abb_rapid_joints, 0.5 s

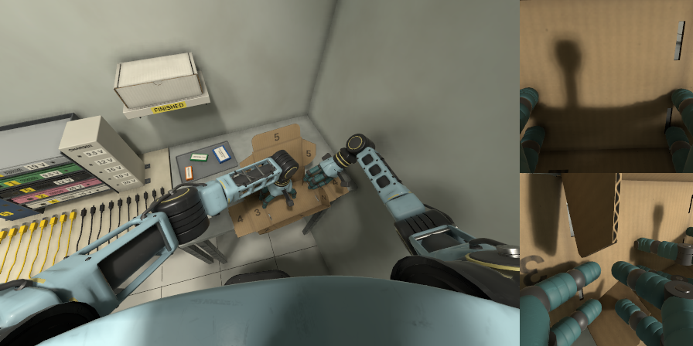R joints 20 32 -17 70 72 -90 -103, 456 -252 841, -10 59 -80, -19 78 60, 8, tips 19 -12 131, 19 12 131, -19 15 131, -19 -12 131. L joints 50 -16 -79 45 47 -78 -15, 422 -114 815, 0 0 -100, -22 97 0, 109, tips 19 61 131, 19 -63 131, -19 -63 131, -19 62 131. Torso joints 794. Base. Head -7 57. Camera 118 -9 1480, 54 -6 -84, -12 -99 0
T_ROB_R: MoveAbsJ [20.2,32.5,-16.5,69.7,72.1,-89.7,-102.6], vmax, fine, tool0;
T_ROB_R: g_MoveTo 7.9;
T_ROB_R: Set_thumb [18.6,-12.0,130.9];
T_ROB_R: Set_index [18.6,12.0,131.0];
T_ROB_R: Set_middle [-18.6,15.4,131.1];
T_ROB_R: Set_ring [-18.6,-12.3,131.1];
T_ROB_L: MoveAbsJ [49.5,-16.0,-79.3,44.9,47.1,-77.6,-15.1], vmax, fine, tool0;
T_ROB_L: g_MoveTo 108.6;
T_ROB_L: Set_thumb [18.6,61.4,131.4];
T_ROB_L: Set_index [18.6,-63.4,130.9];
T_ROB_L: Set_middle [-18.6,-63.5,130.8];
T_ROB_L: Set_ring [-18.6,62.1,131.3];
Set_torso [793.6];
Set_base [0.0,0.0,0.0];
Set_head [-6.7,57.4];

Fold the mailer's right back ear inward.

T_ROB_R: MoveAbsJ [23.4,28.9,-16.6,62.9,74.4,-90.9,-103.0], vmax, fine, tool0;
T_ROB_R: g_MoveTo 8.3;
T_ROB_R: Set_thumb [18.6,-12.4,130.6];
T_ROB_R: Set_index [18.6,12.1,131.1];
T_ROB_R: Set_middle [-18.6,14.0,132.1];
T_ROB_R: Set_ring [-18.6,-12.2,131.0];
T_ROB_L: MoveAbsJ [48.7,-16.7,-79.8,42.4,46.9,-75.6,-16.2], vmax, fine, tool0;
T_ROB_L: g_MoveTo 93.5;
T_ROB_L: Set_thumb [17.6,57.7,133.2];
T_ROB_L: Set_index [18.6,-58.2,133.0];
T_ROB_L: Set_middle [-18.6,-61.3,131.6];
T_ROB_L: Set_ring [-18.6,57.4,132.8];
Set_torso [792.4];
Set_base [0.1,-0.1,0.0];
